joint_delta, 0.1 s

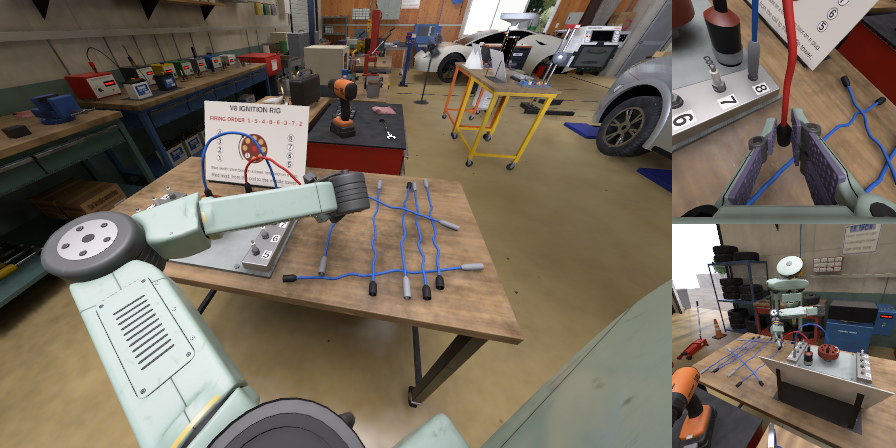R joints -27 102 83 125 124 95 -117, 716 -236 947, 75 -1 -66, 22 -94 26, 18. Torso joints 614. Base. Head -29 41. Camera 230 -40 1351, 66 -36 -66, -48 -88 0

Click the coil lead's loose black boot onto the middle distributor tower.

R493502493501496496509482 E500500
